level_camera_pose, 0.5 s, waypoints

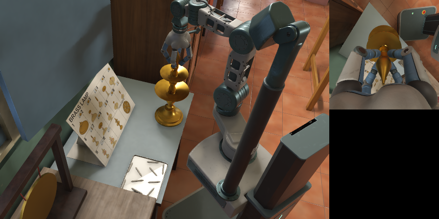R 111 850 1130, 0 100 0, -28 0 -96, 32, tips 0 -26 157, 25 0 157, 0 25 157, -26 0 157. Base. Camera 1217, 5 72 69, 100 -7 0
R528712532500600500472500404032t500500500i500500500m500500500r500500500 B500500500

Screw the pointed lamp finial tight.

R528713532500600500503500400032 B501500500
